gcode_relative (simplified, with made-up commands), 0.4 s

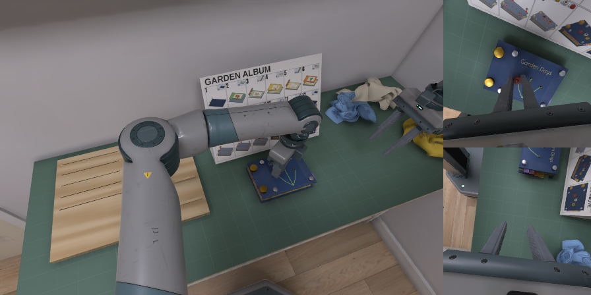R 469 -465 939, 0 26 -97, 100 0 0, 50. L 515 -153 867, 0 0 -100, 50 -87 0, 19. Base. Camera 223 143 1522, 54 -19 -82, -32 -95 1

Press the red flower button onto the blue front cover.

T2 G91 G1 X0.0 Y-1.2 Z-8.6 A0.0 B0.0 C0.0 S0.0
